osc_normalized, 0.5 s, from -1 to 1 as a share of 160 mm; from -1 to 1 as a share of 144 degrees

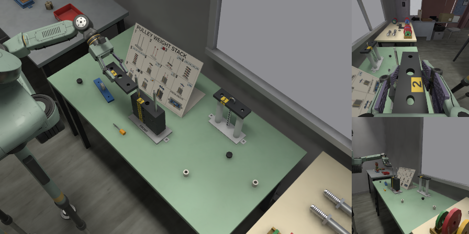R 571 -13 347, -6 -90 -43, -100 5 2, 54. Base. Camera 86 -882 1418, 39 42 -82, 73 -69 -1

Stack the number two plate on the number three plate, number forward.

[0.326, -0.429, 0.059, 0.002, 0.000, 0.016, 0.25, 0.000, 0.000, 0.000]
